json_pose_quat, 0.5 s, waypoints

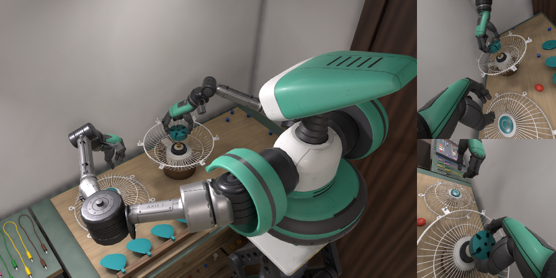R 545 -3 217, 0 1 -100, 68 74 1, 61, tips 15 9 124, 24 85 125, 6 85 125, -10 42 56, -22 42 51. L 529 272 233, 0 1 -100, -50 87 1, 26, tips 15 -26 124, 24 -67 125, 6 -67 125, -10 -40 66, -21 -39 59. Base. Camera -349 637 1159, 56 -49 -67, -64 -77 4
{"right": {"position": [0.545, -0.003, 0.217], "rotation": [0.003, -0.362, -0.932, -0.004], "gripper": 0.061, "thumb": [0.015, 0.009, 0.124], "index": [0.024, 0.085, 0.125], "middle": [0.006, 0.085, 0.125], "ring": [-0.010, 0.042, 0.056], "little": [-0.022, 0.042, 0.051]}, "left": {"position": [0.529, 0.272, 0.233], "rotation": [0.002, 0.259, -0.966, -0.003], "gripper": 0.026, "thumb": [0.015, -0.026, 0.124], "index": [0.024, -0.067, 0.125], "middle": [0.006, -0.067, 0.125], "ring": [-0.010, -0.040, 0.066], "little": [-0.021, -0.039, 0.059]}, "base": [0.000, 0.000, 0.000]}

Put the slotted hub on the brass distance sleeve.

{"right": {"position": [0.545, -0.002, 0.205], "gripper": 0.046, "thumb": [0.016, 0.033, 0.121], "index": [0.022, 0.073, 0.124], "middle": [0.006, 0.073, 0.123], "ring": [-0.010, 0.043, 0.056]}, "left": {"position": [0.528, 0.273, 0.234]}}
